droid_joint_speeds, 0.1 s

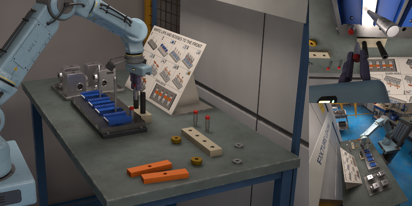R joints -19 38 -2 83 -18 70 -17, 610 179 147, 1 0 -100, -26 96 0, 15. Torso joints 521. Base. Camera -53 -1456 707, 39 86 -33, 91 -41 0

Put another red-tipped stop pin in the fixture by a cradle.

[-0.31, 0.11, 0.02, 0.04, 0.04, -0.18, 0.39, 1.00, 0.000, 0.000, 0.000, 0.00]
